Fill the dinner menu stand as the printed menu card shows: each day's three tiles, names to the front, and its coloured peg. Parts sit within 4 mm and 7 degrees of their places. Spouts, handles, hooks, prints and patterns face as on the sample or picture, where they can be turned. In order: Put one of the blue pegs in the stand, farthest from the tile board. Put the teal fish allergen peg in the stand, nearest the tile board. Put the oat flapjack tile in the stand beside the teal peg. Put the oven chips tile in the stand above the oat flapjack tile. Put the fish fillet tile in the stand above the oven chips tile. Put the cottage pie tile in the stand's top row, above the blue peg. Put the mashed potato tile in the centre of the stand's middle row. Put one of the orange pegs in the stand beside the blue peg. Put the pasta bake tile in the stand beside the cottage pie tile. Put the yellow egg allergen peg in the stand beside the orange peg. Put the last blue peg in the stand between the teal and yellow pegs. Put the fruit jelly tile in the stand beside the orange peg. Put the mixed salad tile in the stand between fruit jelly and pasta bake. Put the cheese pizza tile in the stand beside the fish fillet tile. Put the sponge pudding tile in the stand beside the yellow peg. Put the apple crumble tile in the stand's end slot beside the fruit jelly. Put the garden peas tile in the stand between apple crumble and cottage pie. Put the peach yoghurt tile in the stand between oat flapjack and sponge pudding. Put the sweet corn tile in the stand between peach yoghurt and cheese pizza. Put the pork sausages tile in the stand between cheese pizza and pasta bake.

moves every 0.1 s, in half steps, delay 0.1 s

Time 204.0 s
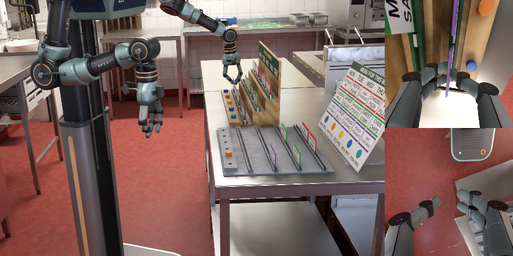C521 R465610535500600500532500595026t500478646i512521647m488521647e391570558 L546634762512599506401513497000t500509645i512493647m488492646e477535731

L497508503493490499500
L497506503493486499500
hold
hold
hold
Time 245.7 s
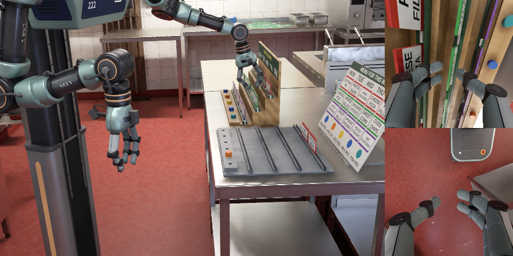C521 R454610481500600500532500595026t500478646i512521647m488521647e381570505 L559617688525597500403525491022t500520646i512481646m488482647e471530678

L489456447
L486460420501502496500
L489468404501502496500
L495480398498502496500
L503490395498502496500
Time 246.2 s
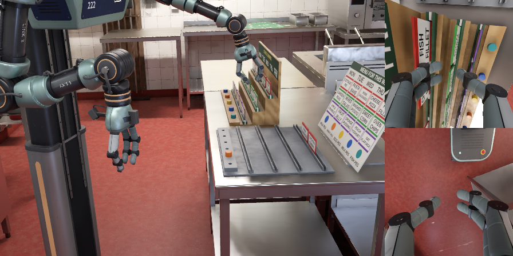C521 R454610481500600500532500595026t500478646i512521647m488521647e381570505 L557608670528596501404528493022t500520646i512481646m488481647e469519683

L513502399500502494500
L525510401501502496500
L532516402501502496500
L536520403501502496500
L538524405501502496500
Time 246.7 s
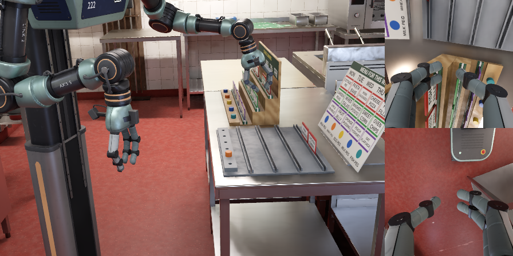C521 R454610481500600500532500595026t500478646i512521647m488521647e381570505 L564612641532595500405532495022t500520646i512481646m488481647e470549664

L538522405501502496500
L539522409501502496500
L543524407501502496500
L547526416501502496500
L550528415
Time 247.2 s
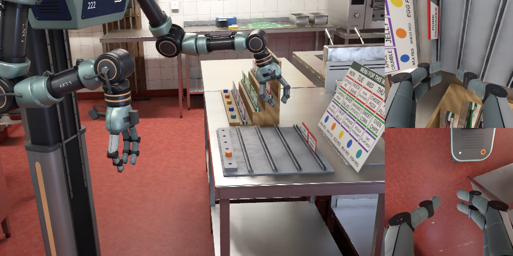C521 R454610481500600500532500595026t500478646i512521647m488521647e381570505 L575618618535594501406535497022t500520646i512481646m488481647e476562640

L554530419500502497500
L556530426500504497500
L551526441
L543522455500502497500
L531516474
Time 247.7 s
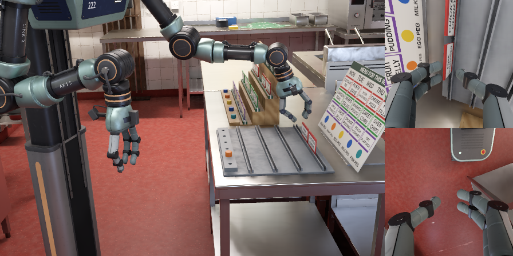C521 R454610481500600500532500595026t500478646i512521647m488521647e380570505 L591627598536593500407536499022t500520646i512481646m488481647e492559614

L521510489500500497500
L510504498
L501500499
L497498500
hold
hold
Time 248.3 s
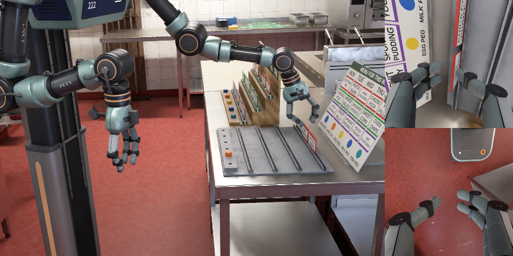C521 R454610481500600500532500595026t500478646i512521647m488521647e380570505 L594629597537593500407537499022t500520646i512481646m488481647e496557611

hold
hold
L497498503
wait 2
L497498500
hold
L497502500t500494500i500504500m500505500
L497516500
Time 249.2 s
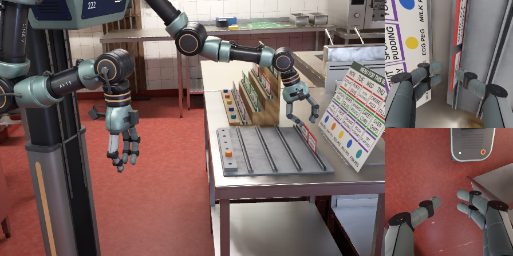C521 R454610481500600500532500595026t500478646i512521647m488521647e380570505 L594629597537593500407537499022t500520646i512481646m488481647e496557612

L497526500t500494500i500504500m500505500
L497526500t500494500i500505500m500505500
L497518500t500495500m500505500
L497510500t500494500i500505500m500505500
Lt500494500i500505500m500505500
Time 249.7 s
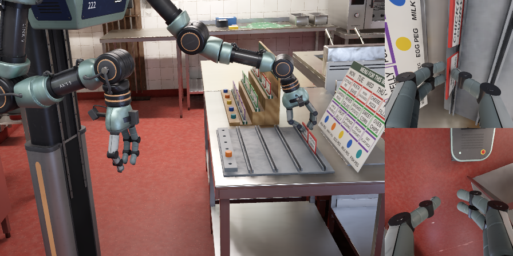C521 R454610481500600500532500595026t500478646i512521647m488521647e380570505 L594635597537593500407537499006t500510646i512488646m488489647e497555610

Lt500499500i500505500m500501500
L497492500t500497499i500501500m500503499
L497480500t500494497i500503498m500506498
L497466503t500489495i500505497m500508497
L490454508501500501500i500507496m500508496
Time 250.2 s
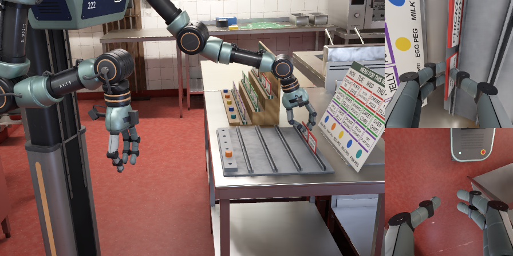C521 R454610481500600500532500595026t500478646i512521647m488521647e380570505 L594633597537593500407537499002t500508646i512490647m488490647e496556611

L478444515500500503500t500489495i500507497m500508496
L458434532500500506500m500507497
L443430551500500508500
L440436567500500508500
L442442577500500508500
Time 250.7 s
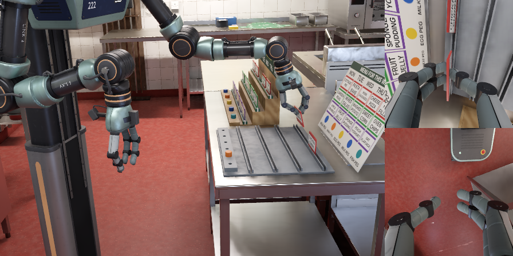C521 R454610481500600500532500595026t500478646i512521647m488521647e380570505 L584617605533594500406533500000t500508646i512491646m488492646e486562625

L445450585500500508500
L448458588
L450464595500498506500
L451466599500498506500
L455470597502500504500
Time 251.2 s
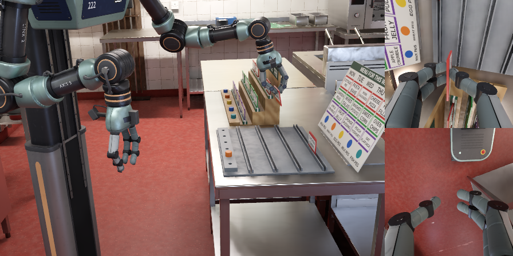C521 R454610481500600500532500595026t500478646i512521647m488521647e380570505 L570606629528596501404528499000t500508646i512491646m488492646e477553655

L458474597502500504500
L463478601
L473484602501500501500
L484492607
L494498608501500499500
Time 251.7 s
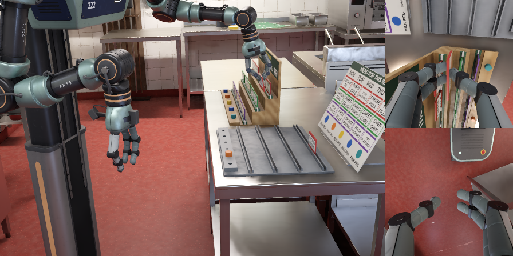C521 R454610481500600500532500595026t500478646i512521647m488521647e381570505 L561601657525597502403525500000t500508646i512491646m488492646e472526680

L501502609503498497500
L506502610
L507502606503500497500
L506502610504500496500
L507500606505500494500
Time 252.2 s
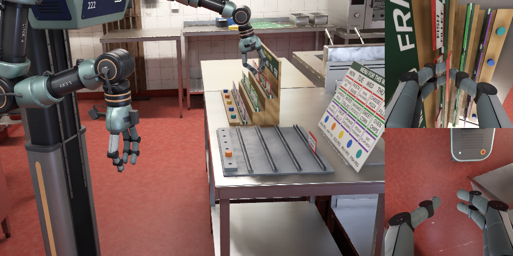C521 R454610481500600500532500595026t500478646i512521647m488521647e381570505 L562602687527596504404527499000t500508646i512491646m488492646e473515683

L509502597505500494500
L514506583504500496500
L516508560503498497500
L517508532
L513506512501500499500
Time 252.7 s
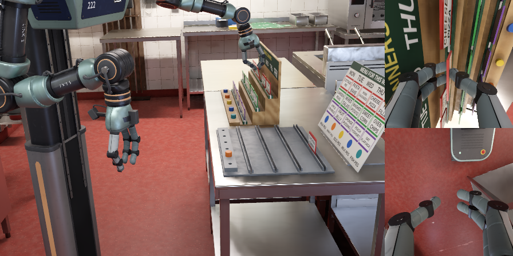C521 R454610481500600500532500595026t500478646i512521647m488521647e381570505 L566604709531595507405531499000t500508646i512491646m488492646e478526677

L506502500
hold
hold
L496496499501500499500
hold
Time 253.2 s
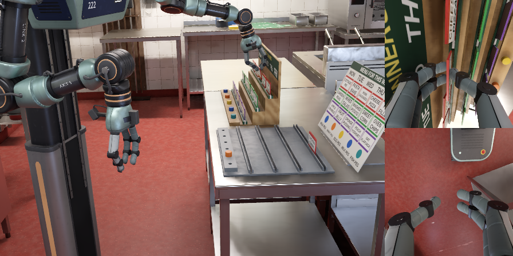C521 R454610481500600500532500595026t500478646i512521647m488521647e380570505 L568605710531595507405531500000t500508646i512491646m488492646e479527676

hold
L499500499503504500500
L497504497504506501500
L497508494503504500500
L498510493500502497500
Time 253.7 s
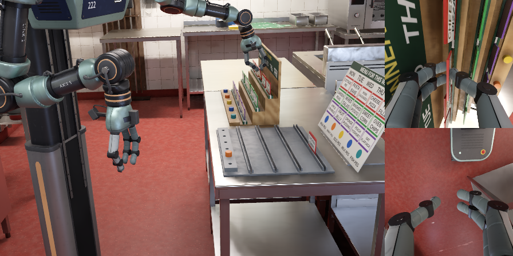C521 R454610481500600500532500595026t500478646i512521647m488521647e381570505 L568606709531595508405531503000t500508646i512491646m488492646e479528676

L500508497497500494500
L503506503495500490500
L506504503495496488500
L504502501495492488500
L504502501495488488500
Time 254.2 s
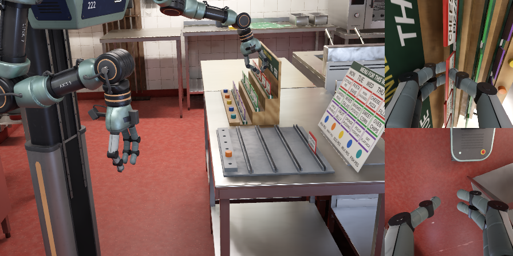C521 R454610481500600500532500595026t500478646i512521647m488521647e381570505 L569608709538592505408538500000t500507646i512490646m488491647e478529676

L504502501497486489500
L501502501498490493500
Li500506498m500511496
hold
hold
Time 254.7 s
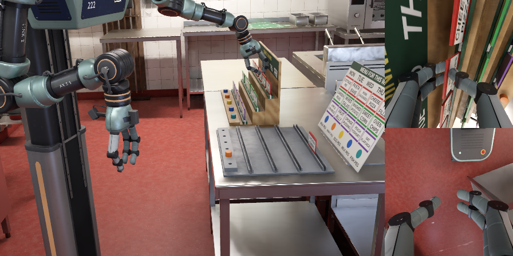C521 R454610481500600500532500595026t500478646i512521647m488521647e381570505 L570609710543590506410544492000t500507645i512490646m488489648e477530676

L498498496500498497500t500495498i500503499m500506498
L497500497500494494500t500501500i500501500m500500499
L496500499499496489500t500502500i500499500m500499500
L496498499500498482500t500503500i500497500m500498500
L496500499500502482500t500504500i500496499m500497499
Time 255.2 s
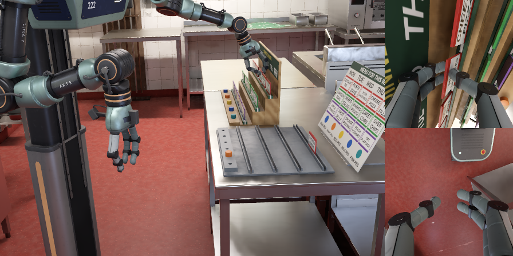C521 R454610481500600500532500595026t500478646i512521647m488521647e381570505 L571610710548587507413549490004t500509645i512489647m488487648e473528678

L496500499500504482500t500507500i500495500m500496499
Lt500506500m500498499
L497496500i500500501
Lt500501500i500501500m500501499
hold
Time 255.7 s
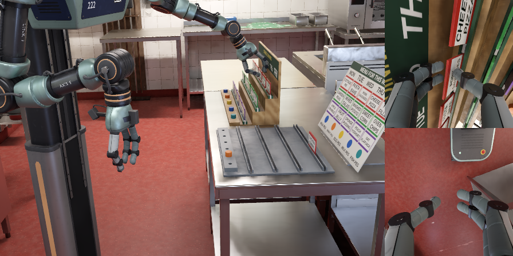C521 R454610481500600500532500595026t500478646i512521647m488521647e381570505 L570610710557582507418557492015t500516645i512484647m488484647e470527680

Lm500501500
hold
L497496497
L496496496
hold
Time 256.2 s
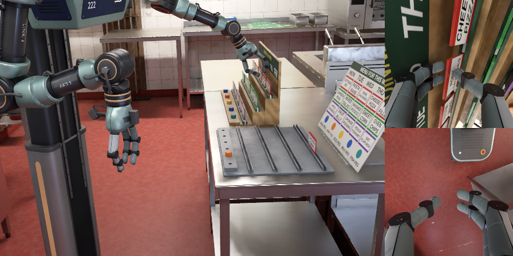C521 R454610481500600500532500595026t500478646i512521647m488521647e381570505 L571610710557582507418557492014t500516645i512485646m488485647e470527680

hold
hold
hold
hold
L499492499500508500500
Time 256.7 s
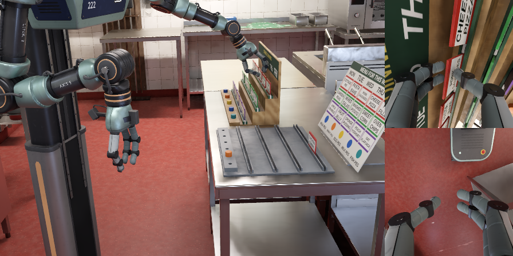C521 R454610481500600500532500595026t500478646i512521647m488521647e381570505 L570610710557582507418557492014t500516645i512485646m488485647e470527680

L500484500500514500500
L497474500501510499500
L494470497500504500500
L489470498499502504500
L486474498499500510500
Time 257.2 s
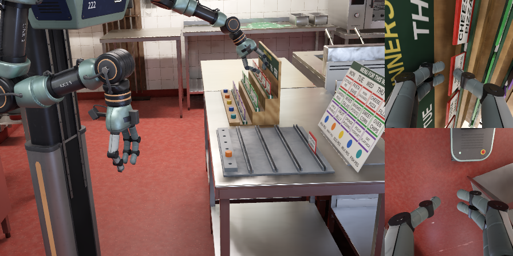C521 R454610481500600500532500595026t500478646i512521647m488521647e381570505 L570605710557582503418557498014t500516645i512485646m488485647e470520683

L489484498
L494492497500500503500
hold
hold
L486502504499500507500t500503500i500496500m500497500
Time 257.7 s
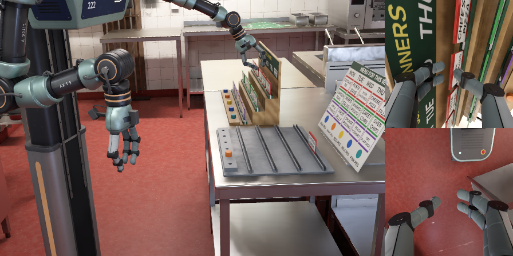C521 R454610481500600500532500595026t500478646i512521647m488521647e381570505 L569602710553585503415553498014t500516645i512485646m488485647e471516684

L471506509498500514500t500512500i500488500m500488500
L450510514498500523500t500518500i500482500m500482500
L434512519499500531500
L425514524498500536500
L422516524496500537500
